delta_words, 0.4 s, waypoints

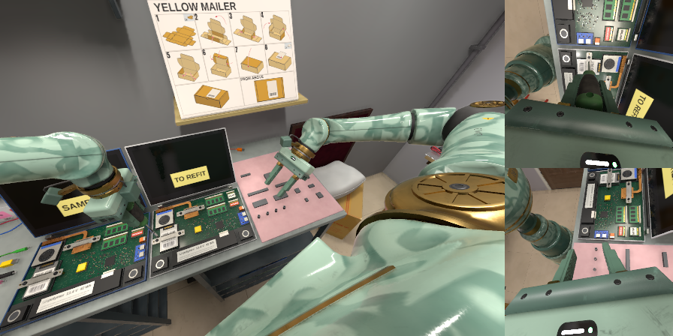R 71 424 325, -57 71 -41, -58 0 81, 49. L -303 402 216, 1 100 0, -16 0 99, 33. Base. Head -36 46. Camera 587, 0 72 69, 100 0 0

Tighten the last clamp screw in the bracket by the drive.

R right 0 L left 8 down 8 near 4 ccw 14 close 10 B500500500 E501500
